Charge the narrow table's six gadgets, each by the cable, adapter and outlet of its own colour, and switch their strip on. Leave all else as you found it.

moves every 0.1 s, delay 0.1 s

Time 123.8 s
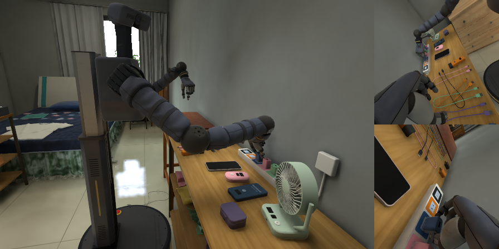C516 R589594454541591508481500598017t512527623i515574625m506545563r490543556l478542551e508552391 L501542563500600500452500588028t515483624i515424625m506457574r490460566l479461559e434538613

hold
R500494500t500499500
R500482500
R501475497498500500500
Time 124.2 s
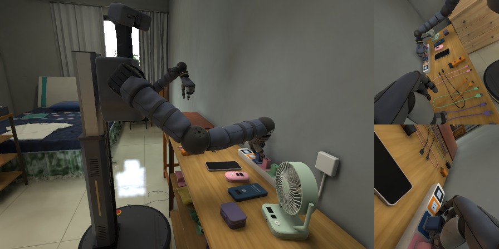C516 R589594454541591507481501598018t512527623i514575625m506545563r490543556l478542551e508552391 L501542563500600500452500588028t515483624i515424625m506457574r490460566l479461559e434538613

R502478493494500500500t504497501i501499500m500498512r500497510l501497508
R502486490491499500500t504505500i502491499m500498510r500497509l501497507
R503494489489499500500t503512498i502484498m500499505r500499505l500499504
R503503492491500500500t501495501i500500501m500500503r500500503l500500503
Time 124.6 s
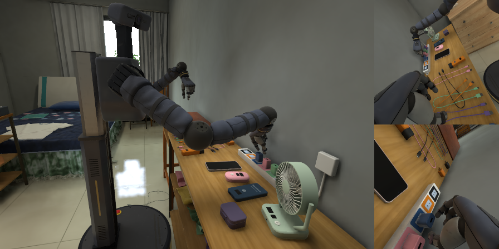C516 R590585451541591501480508598017t515525623i515573625m506543571r490540563l479539557e510547390 L501542563500600500452500588028t515483624i515424625m506457574r490460566l479461559e434538613

R501511496496500500500t500491502l500500502
R499515499m500500502l500500502
R498517500m500501501
R498522499i500506501
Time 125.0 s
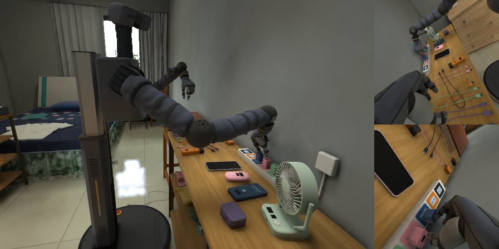C516 R590587449542591494480515597018t515522624i515568624m506543573r490540565l479539559e511546391 L501541563500600500452500588028t515483624i515424625m506457574r490460566l479461559e434538613

R498527498i500509502
R499527498i500511503
Ri500514503
Ri500516504
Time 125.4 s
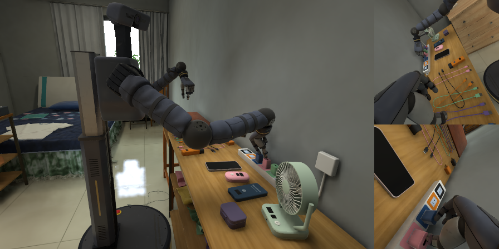C516 R590589450543590496480513597018t515521625i515564623m507544574r490540566l478539559e510548391 L500541564500600499452501588028t515483624i515424625m506457574r490460566l479461559e433538613

Ri500518504
Ri500520504
R499520496i500521503 L511506495501501499500t500499500i500501500
R499510497i501522503 L523515488501501497500
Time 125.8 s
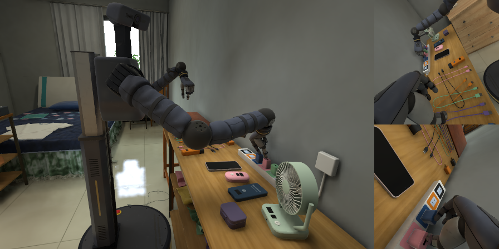C516 R590589450544590497481513597019t515521625i515565624m507544574r490540566l478539559e510548391 L500541563500600500452501588028t515483624i515424625m506457574r490460566l479461559e433538613

R499495498i501522502 L533522482502502494500
R499476500498500503500 L538526479503503492500
R490461500500502504500i502513500e503483491 L539527478503503491500
R475459495502504506500i500495500e494485479 L537527477503502491500
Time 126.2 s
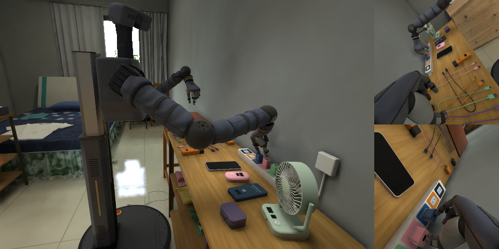C516 R590582449540592494481514597030t515521625i516587627m506544574r490540566l478539559e511544389 L515551556509600503455501589027t515482624i515424625m506457574r490460566l479461559e445547606

R462467489503506508500i499487499 L537528476503502491500
R458472487504506508500i499486499 L539529475504503491500
R457474487504506508500i500491499 L540529476504503491500
R456474488503506509500 L539529477503503491500
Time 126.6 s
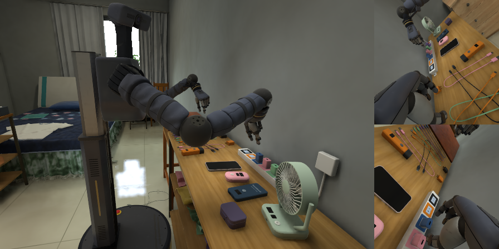C516 R576570445531595495487509599025t515521625i515577626m506544574r490540566l478539559e506541379 L529562547520598507458502591027t515482624i515424625m506457574r490460566l479461559e452553600

R455473488503506509500i500498500 L538529478503503491500
R455473488503506509500 L538529477504502491500
R455474487503506509500 L539529477504502491500
R455474487503507509500 L540529476504503491500
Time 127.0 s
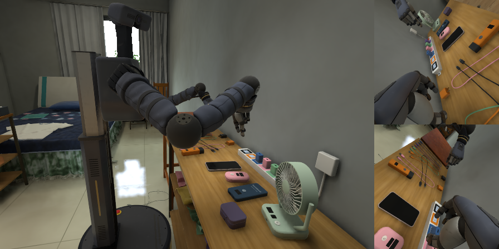C516 R554557439518598497496503600022t515521625i515573626m506544574r490540566l478539559e495535365 L549575536533594511463502593027t515482624i515424625m506457574r490460566l479461559e464560587

R456474488502507509500 L539529477504503491500
R456474488502506509500e474476476 L538529478504502491500
R459476489502505508500 L531528483503502493500
R466480491502505507500 L519526489502501495500
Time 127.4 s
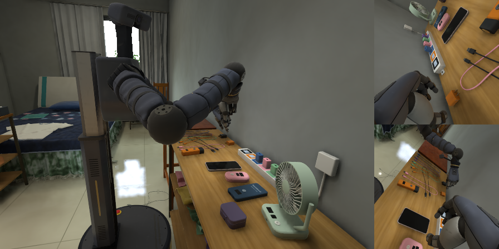C516 R535546434506600499505501600022t515521625i515573626m506544574r490540566l478539559e484526354 L566588527544588515467500594027t515482624i515424625m506457574r490460566l479461559e471563576

R477487494501503505500 L509519495
R490494498 L503510499
hold
hold
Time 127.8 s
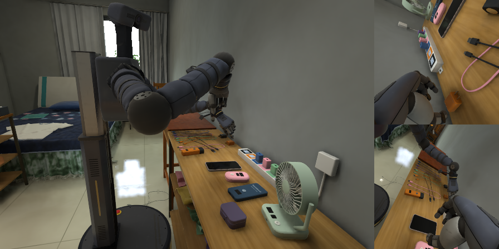C516 R527541431501600500509500600022t515521625i515573626m506544574r490540566l478539559e480522352 L570594525547587516467500594027t515482624i515424625m506457574r490460566l479461559e472565574

hold
hold
L499513500500498499500
L499526500500496499500
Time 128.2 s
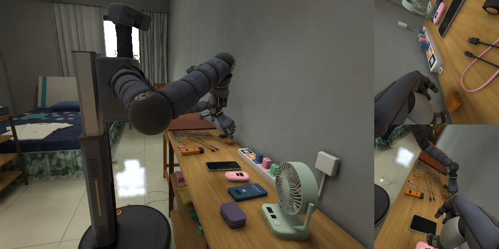C516 R527542432500600500509500600022t515521625i515573626m506544574r490540566l478539559e480522352 L570594525547587516467500594027t515482624i515424625m506457574r490460566l479461559e471566573

L499528500
L500520500
L500512500
L499504500
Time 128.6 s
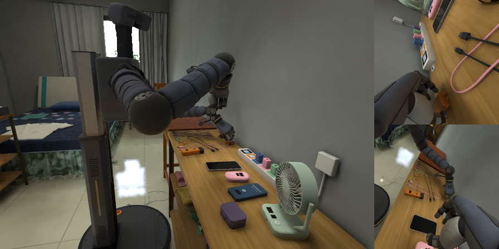C516 R527542432500600500509500600022t515521625i515573626m506544574r490540566l478539559e480522352 L570605525547586518464500593027t515482624i515424625m506457574r490460566l479461559e469569572

hold
hold
Rt500496500i500503500 Lt500496500i500505500
Lt500495500
Li500505500
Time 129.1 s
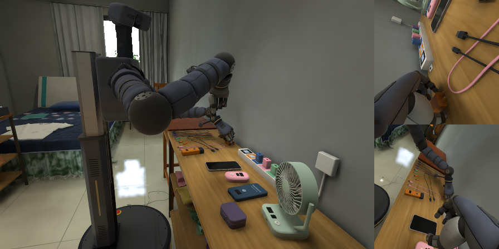C516 R527542432500600500509500600025t515519625i515574626m506544574r490540566l478539559e480522352 L569605525547586518464500593024t515481624i515426626m506457574r490460566l479461559e469569572

Lt500496500i500506500
Lt500496500i500506500
Lt500496500i500506500
Lt501496499i501505499
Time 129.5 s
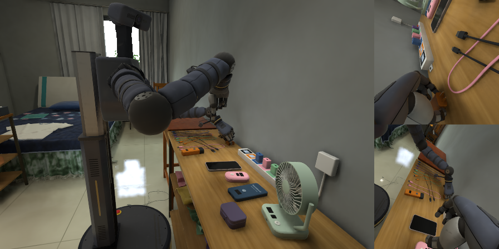C516 R527542432500600500509500600028t515517625i515576626m506544574r490540566l478539559e480522352 L569605525547586518464500593019t515477624i515431626m506457574r490460566l479461559e469569572

Lt501487497i502513496m500500498r500500498l500499498
Lt502479494i503521493m500500497r500500497l501500497
Lt502477493i503522492m500500497
L500498500t502476493i503522493m500500497r500500497l501499497
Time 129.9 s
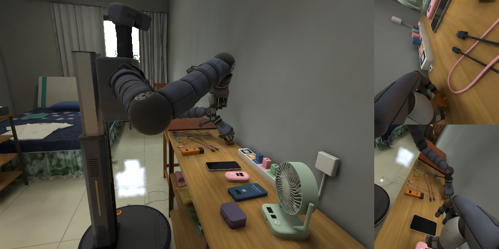C516 R527542432500600500509500600028t515517625i515576626m506544574r490540566l478539559e480522352 L569605525547586518464500593016t515476624i515433625m506457571r490460563l479461557e469569572

L500490500m500500497r500500497l501500497
L498481498501500499500m500500497
L489477489502501494500m500500497r500500497l500500498
R500501502 L478478479503503488500
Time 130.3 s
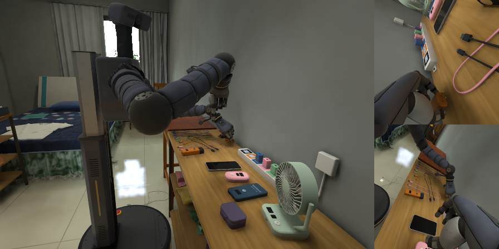C516 R527542432500600500509500600028t515517625i515576626m506544574r490540566l478539559e480522352 L569600524549585519464500593016t515476624i515433625m506457568r490460561l479461554e469568572

R502505513500498502500 L470482472503504484500t502477493m500500497r500499497l500499498e474519500
R505510527499496504500 L468485468503504483500
R508514538499494506500 L468487467504504483500m500500497l500499498
R510516543499493507500 L468487467505504482500
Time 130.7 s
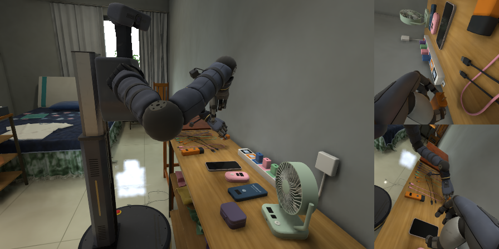C516 R529545441495600499503501600028t515517625i515576626m506544574r490540566l478539559e491530360 L556591510570568520470503595016t515475624i515432625m506457565r490459558l479460552e457576572

R509517544499493507500 L467488467505504482500m500499498r500499499l500499499
R508517544500493507500 L467487467505503483500
R508517545500493507500 L467486467505503483500
R509518545500493506500 L468487467505503482500m500499500r499499499
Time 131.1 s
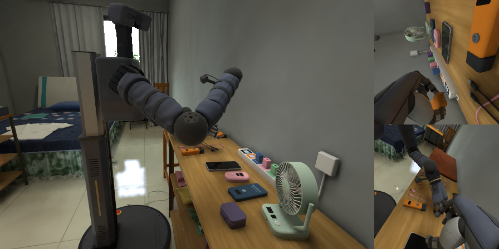C516 R532553460484599497492502600028t515517625i515576626m506544574r490540566l478539559e507539378 L542584496586547520476503597016t515475624i515432625m506456563r490459557l478459551e445585565

R509518544500493506500 L469488468505503482500
R509517542501493506500 L470488469505502483500
R507514536501494506500 L474489473505502485500
R505510527500495504500 L479491479504501489500
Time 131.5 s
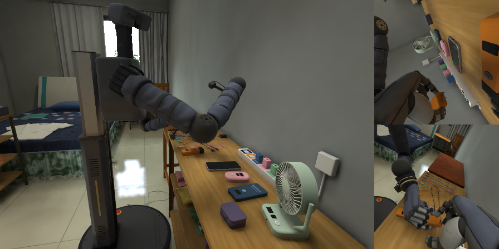C516 R535559477476597495483501599028t515517625i515576626m506544574r490540566l478539559e514543392 L531579484595525520479501598017t515475624i515432625m506455563r490458556l478459551e435589557

R503505515500498502500 L489495489502501494500
R501502505 L496499496
L500500500
hold
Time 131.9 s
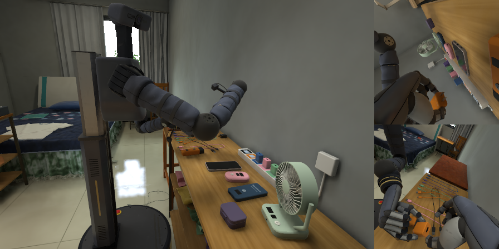C516 R536561482473596494480500598028t515517625i515576626m506544574r490540566l478539559e516544400 L527577480597517519481500598017t515475624i515432625m506455563r490458556l478459551e429591552

R499502499
R496512499
R492523498501500501500e492509491
R491526498
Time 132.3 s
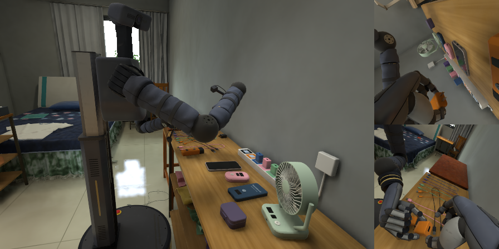C516 R534566482472596495480500598028t515517625i515576626m506544574r490540566l478539559e515546398 L527577480597518519481500598017t515475624i515432625m506455563r490458556l478459551e429591552

R493521498
R496512499 L500500500
hold
hold
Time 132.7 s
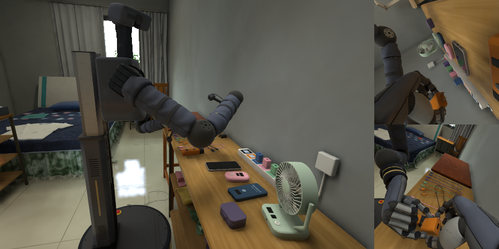C516 R532572481472596495480499598028t515517625i515576626m506544574r490540566l478539559e512549397 L527577480597518519481500598017t515475624i515432625m506455563r490458556l478459551e429591552

hold
Rt500507500i500494500
hold
Rt500507500i500494500
Rt500506500i500494500
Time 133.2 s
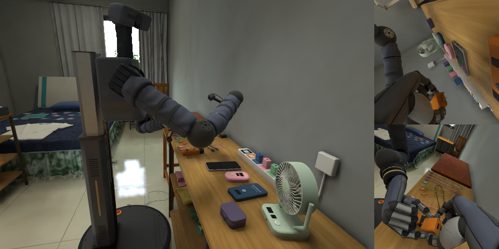C516 R532572481472596495480499598020t515522625i515571626m506544574r490540566l478539559e512549397 L527577480597518519481500598017t515475624i515432625m506455563r490458556l478459551e429591552

Rt500500499i500494500
Rt500502499i500498499
Rt502522494i503480494m500500499r500500499l501500499
Rt504541484i506463483m500500497r500500497l501500497
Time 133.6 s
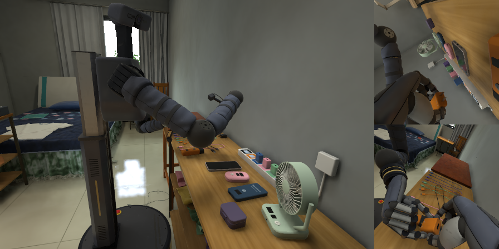C516 R532572481472596495480499598017t515523624i515568625m506544574r490540566l478539559e512549397 L527577480597518519481500598017t515475624i515432625m506455563r490458556l478459551e429591552

Rt507552472i509453471
Rm500500497r500500497
Ri509453471m500500497r500500497l501500498
Rt506548474m500500497l501500498
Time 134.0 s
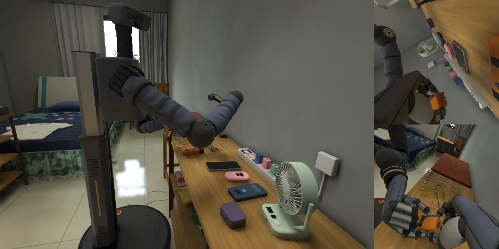C516 R532572481472596495480499598014t515527624i516569625m507544570r490540562l479539556e512549397 L527577480597517519480500598017t515476624i515433625m506455563r490458556l478459551e429591552

Ri510450470m500500497r500500497l500500498 L500500499500500500500
Rt506546475i510449470m500500497r500500497l500500498
hold
R503496501500501499500t507546475m500500497r500501498l500501498 Lt500488497i501511497
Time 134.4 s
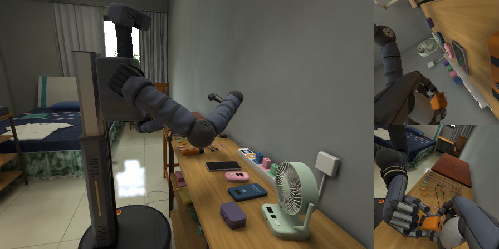C516 R532572481472596495480499598014t515528623i515570625m507544567r490540559l479539554e512549397 L528577480597517520480500598017t515476624i515433625m506455563r490458556l478459551e429591552

R509490501500501498500 Lt501500500i500501500
R520489498501500493500 L494500498t500501500i500499500
R533494493503500487500t506544476m500501498r499501499l500501499 L484500496t502502500i501497500
R541502489503500484500i511446469 L481494503499500503500t500505500i500493500m500500502r500501501l500501501
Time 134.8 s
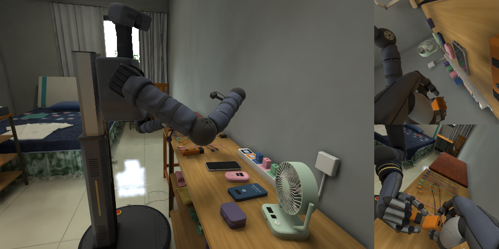C516 R538570480479598496481500598012t516531623i515573625m507544564r491541558l479540552e514547397 L526577480597517519480500598018t515477624i515433625m506455563r490458556l478459551e428591552

R544505488503500482500 L485488515497499508500t500506500i500492500m500501505r501503503l501502503
R546505488504500481500t505541477r500501499l500501499 L496485528495499512500m500502507r500501506l500502505
R546506489504500481500 L508484536494499515500t500502500i500497500m500501508r500501505
R546507488503500482500 L514483540493499517500r500500504
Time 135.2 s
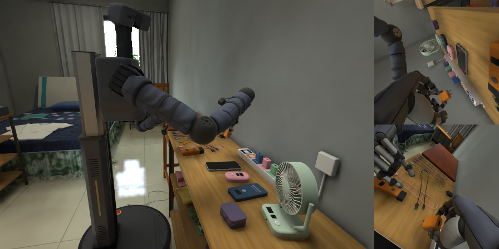C516 R558572475505600502481499598013t516531623i514573624m507545563r490542557l478542551e514545396 L522572487593531519479503598027t515483624i515425625m506457569r490460560l478461555e428590557

R546507488503499481500 L514483541493498518500m500500504l501500502e530485528
R545508488503499481500 L511483542493498518500m500500502r500500502e526483527
R542511488503500482500 L509482542493498517500r500500502l501500502e524480529
R533517491503500486500 L506482542494497517500r500500502l500500502
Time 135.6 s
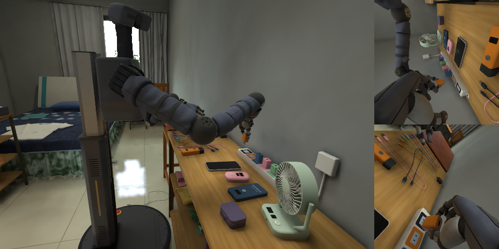C516 R579575470531595507480500598013t516531623i514573624m507545563r490542556l478542551e514545395 L526566505582555516476507597028t515483624i515424625m506457574r490460564l479461557e440584570

R517523496 L503482542494497518500r500500502
R506524499500500498500 L499482542494497518500l500500502
R501520500 L496482541494497518500
R499513500 L492482540494497518500
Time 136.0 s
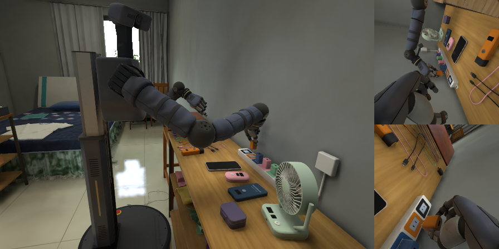C516 R587584469540591508479500598013t516531623i514573624m507545563r490542556l478542551e513549397 L526559523564575513469509595028t515483624i515424625m506457574r490460566l478461559e447574583

L489482540494497517500
R499501500 L485483539495497517500e499480520
L482484537495496518500
L480484536495496518500
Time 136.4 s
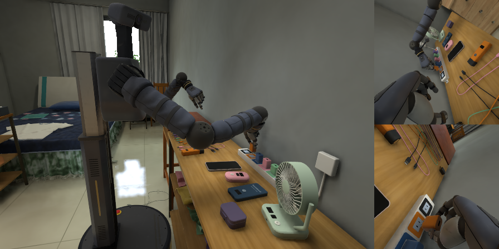C516 R586587469540591508479500598013t516531623i514573624m507545563r490542556l478542551e512550397 L520552540543590509463509592028t515483624i515424625m506457574r490460566l479461560e448564593

R500500500 L478484535495496518500
Rt504541477r500501499 L476485534496497518500e489474523
L474486532496497518500e483468526
L476487528497496517500e478465527
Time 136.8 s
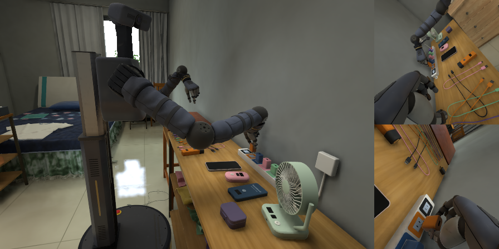C516 R586587469540591508480500598012t515532623i514573624m507545563r490543556l478542551e512550397 L508545556514599503455504589028t515483624i515424625m506457574r490460566l479461560e442551605

L480489523498497514500e481471520
L486493515498498509500
L494497506499499504500
L499500501
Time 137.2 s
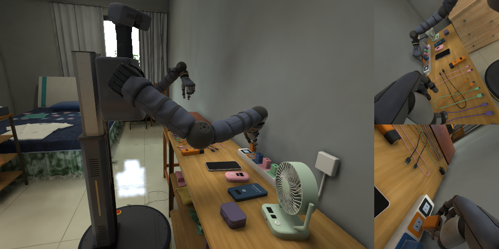C516 R586587469540591508480500598012t514532623i514573624m507545563r490543555l478542551e512550397 L501541563501600500452501588028t515483624i515424625m506457574r490460566l479461560e437543610

hold
hold
R499504501i511444468
R499509501500501500500
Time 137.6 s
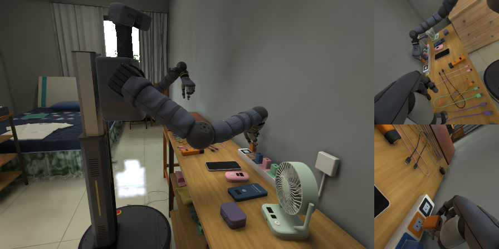C516 R586587469540591508480500598012t514532623i514573624m507545563r490543555l478542551e512550397 L501541563500600500452500588028t515483624i515424625m506457574r490460566l479461560e437543610

R499509501
R499506500
hold
R500502499
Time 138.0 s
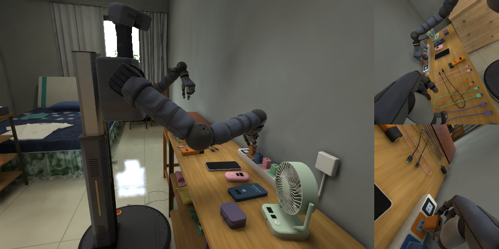C516 R586590469540591508480500598012t512532623i516574625m507545563r490543555l478542551e511551397 L501541563500600500452500588028t515483624i515424625m506457574r490460566l479461560e437543610

R501502497
R501501496
R501501495t509540478i510444468
hold
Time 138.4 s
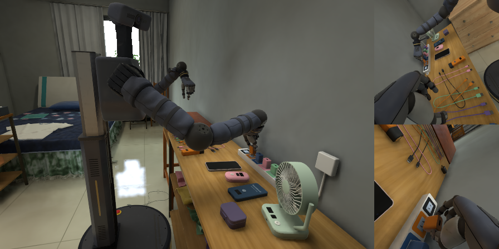C516 R586590468540591508480500598012t512532623i515574625m507545563r490543555l478542551e511551397 L501541563500600500452500588028t515483624i515424625m506457574r490460566l479461560e437543610

R500501499
R500502501
R500502502
R500502501
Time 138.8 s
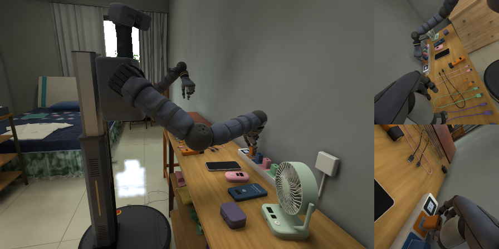C516 R586591468540591508480500598012t514532623i515574624m507545563r490543555l478542551e511552397 L501541563500600500452500588028t515483624i515424625m506457574r490460566l479461560e437543610

R500502501
hold
hold
R500505500
R500509499
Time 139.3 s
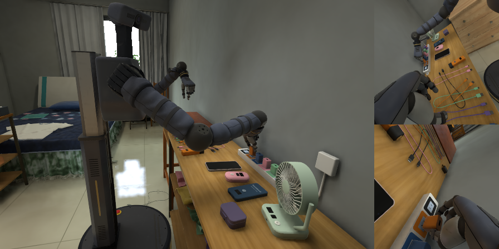C516 R586591468540591508480500598012t513532623i515574624m507545563r490543555l478542551e511552397 L501541563500600500452500588028t515483624i515424625m506457574r490460566l479461560e437543610

R499512498
R499514498
R500513498
hold
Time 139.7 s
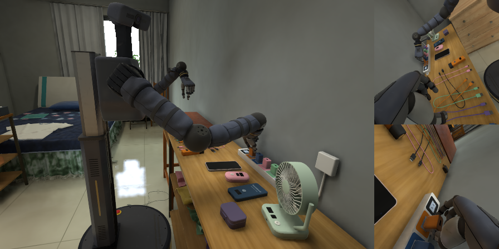C516 R586593468541591509480500598012t512533622i515574624m507545563r490543555l478542551e510553397 L501541563500600500452500588028t515483624i515424625m506457574r490460566l479461560e437543610

Rt510539479
hold
Rt508531486i508454481
Rt502511497i502483497
Rt499500500i500501500
